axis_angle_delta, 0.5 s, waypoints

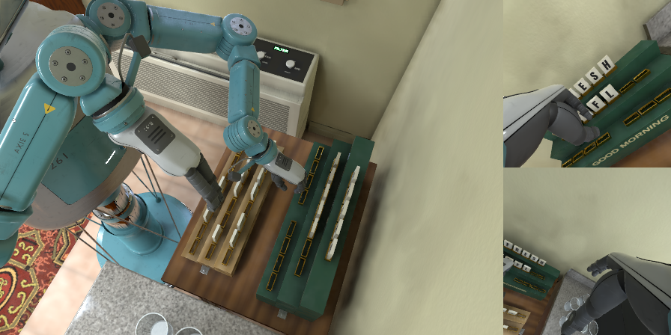R 466 38 636, 0 0 -100, 100 0 0, 96, tips 15 -12 123, 21 106 124, 4 106 125. L 528 277 238, 12 4 -99, -94 -32 -12, 8, tips 15 -30 124, 16 -63 125, 6 -43 74. Base. Camera 699 -92 1148, -28 35 -89, 80 60 -2

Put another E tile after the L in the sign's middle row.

right position: 0.0 0.0 0.0
left position: -11.7 3.9 -9.4; rotation: -0.25 0.94 0.22 0.2; gripper: 0.9; thumb: 0.0 0.0 0.0; index: 0.0 0.0 0.0; middle: 0.0 0.0 0.0
base: 0.0 0.0 0.0
